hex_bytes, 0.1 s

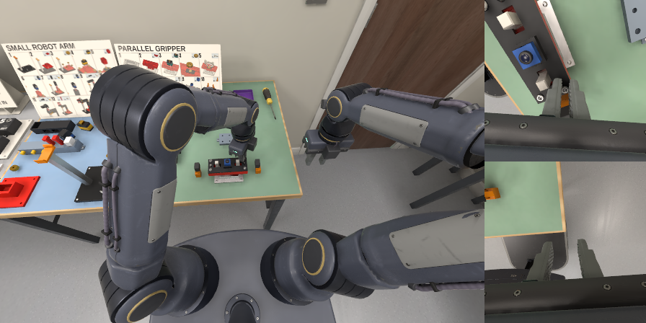R 221 498 313, 0 100 0, 100 0 7, 32. L 0 591 388, 0 100 1, 40 0 92, 9. Base. Head -4 58. Camera 670, 0 85 53, 100 0 0

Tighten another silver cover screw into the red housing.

800800800800800800B647FC8087FD805800871F18800800800800800
